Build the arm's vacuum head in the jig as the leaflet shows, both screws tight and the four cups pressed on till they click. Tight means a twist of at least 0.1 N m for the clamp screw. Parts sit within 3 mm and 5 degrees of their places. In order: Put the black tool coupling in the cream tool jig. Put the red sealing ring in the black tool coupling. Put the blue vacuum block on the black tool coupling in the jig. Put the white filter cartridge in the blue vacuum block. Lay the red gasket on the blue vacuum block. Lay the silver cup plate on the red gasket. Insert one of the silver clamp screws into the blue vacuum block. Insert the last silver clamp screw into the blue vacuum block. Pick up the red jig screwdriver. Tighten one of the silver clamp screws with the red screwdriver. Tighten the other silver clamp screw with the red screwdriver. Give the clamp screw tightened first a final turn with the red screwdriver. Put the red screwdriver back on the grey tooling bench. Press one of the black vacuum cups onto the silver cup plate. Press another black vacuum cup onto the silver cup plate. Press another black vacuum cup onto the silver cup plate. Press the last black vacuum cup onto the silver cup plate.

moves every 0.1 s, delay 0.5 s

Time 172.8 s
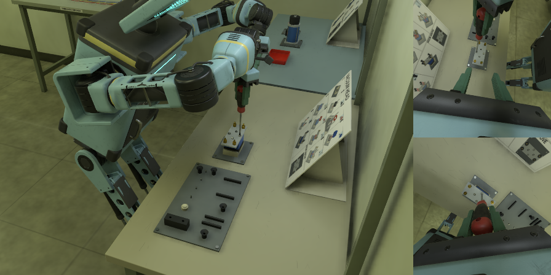C535 R534661532500600499554499416033e499613463 L541651573477575438406500534046e524630675

R499488500503507499500
R498487499505516499500
R497490498509530499500
R495494497514542500500
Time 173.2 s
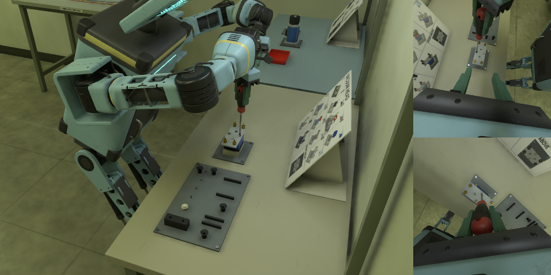C535 R534661532500600499554499416033e499613463 L541651573477575438406500534046e524630675

R493498497517546502500
R493499497518547505500e482506470
R494500497519547508500e481505472
R494500497520547510500e480508472
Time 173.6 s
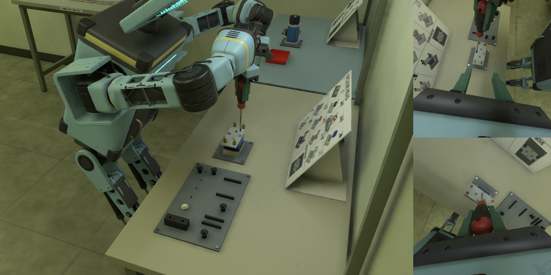C535 R533656532502600505538504408033e496611459 L541651573477575438406500534046e524630675

R493499496521545513500e479510473
R493500496523544515500e477511473 L499500498
R494499496523543517500 L496500491
R493500496524541520500 L493501482
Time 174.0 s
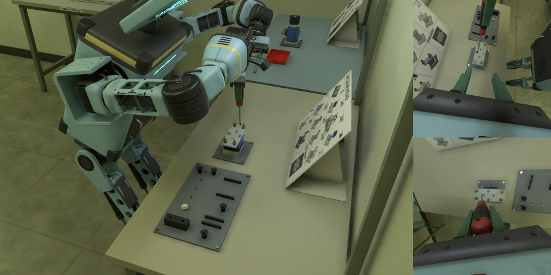C535 R530655531509596526470528409033e489614446 L541651573477575438406500534046e524630675

R493498496524538522500 L489500470
R494499496523535522500 L484500460
R496499496519527518500 L482500454e526494465
R497499497513517512500 L481501453e525491462
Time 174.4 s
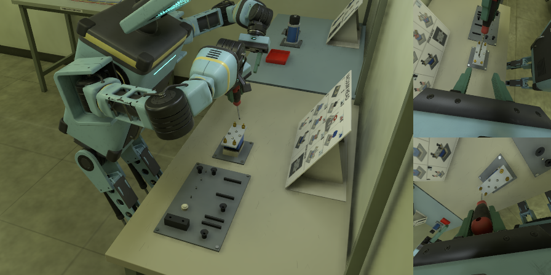C535 R528655529517587547416537461033e480618435 L541651572477575438406500534046e525630674

R498500499507508507500 L481502453e523490460
L482505455
L486512463
L489520473
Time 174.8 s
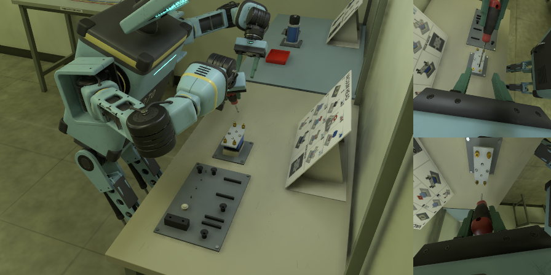C535 R525655528522574564403510522033e471624427 L535651557477575438406500535046e535629663

L493518483
L496512490499500500460
L499506496500500500460
L500502500500500500460
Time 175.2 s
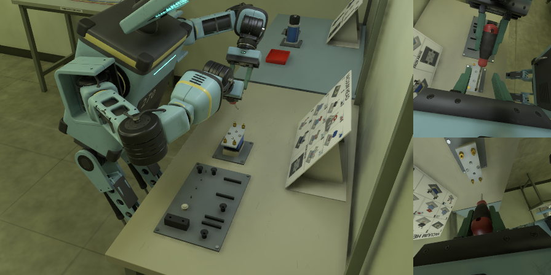C535 R524655527523570567406499533033e469625426 L528653537477575438406500535046e544626645

L500500500500500500469
hold
hold
hold
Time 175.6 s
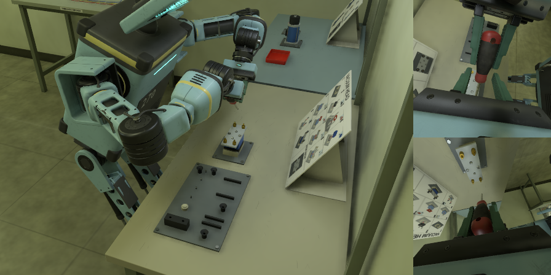C535 R524655527523570567406499533033e469625426 L525659530477574437406500535038e546628640

hold
R500500500500501500514
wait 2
R500500500
R499497498
R498493493
